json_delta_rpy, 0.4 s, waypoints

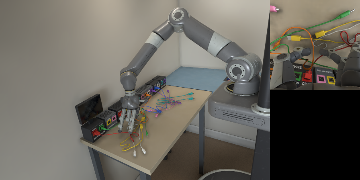R 560 239 25, -2 5 -100, -32 95 5, 24, tips 0 -24 158, 30 123 159, 0 23 160, -30 125 157. Base. Camera -143 940 653, 63 -67 -40, -76 -64 -13

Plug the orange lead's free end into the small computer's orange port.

{"arm": {"position": {"x": 0.0, "y": 0.0, "z": -8.0}, "rotation": {"roll": 0.0, "pitch": -0.1, "yaw": 0.0}, "grip": 0.15, "thumb": {"thumb_x": 0.0, "thumb_y": 0.9, "thumb_z": 0.4}, "index": {"index_x": 0.0, "index_y": 3.0, "index_z": -3.0}, "middle": {"middle_x": 0.0, "middle_y": -1.4, "middle_z": 0.2}, "ring": {"ring_x": 0.0, "ring_y": 0.1, "ring_z": -0.1}}}
